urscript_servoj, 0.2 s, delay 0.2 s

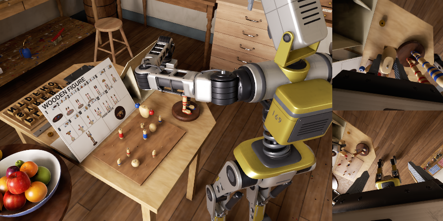R joints 151 18 -121 80 -34 98 -131, 392 -94 546, 0 0 -100, 0 -100 0, 110. L joints 72 45 -77 78 -103 87 -4, 519 282 156, 0 0 -100, -59 -81 0, 34. Torso joints 457. Base. Camera -551 577 983, 70 -20 -68, -27 -96 0
servoj([2.6404, 0.3187, -2.1120, 1.3891, -0.5920, 1.7100, -2.2907]) # right
rq_move(0) # right
servoj([1.2534, 0.7853, -1.3524, 1.3660, -1.7900, 1.5130, -0.0723]) # left
rq_move(175) # left
set_torso([0.457])
set_base([0.000, 0.000, 0.0000])

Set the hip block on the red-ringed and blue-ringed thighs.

servoj([1.3271, 0.8608, -1.3101, 1.7058, -1.7156, 1.6616, 0.0750]) # left
rq_move(255) # left
set_base([0.000, 0.000, 0.0003])
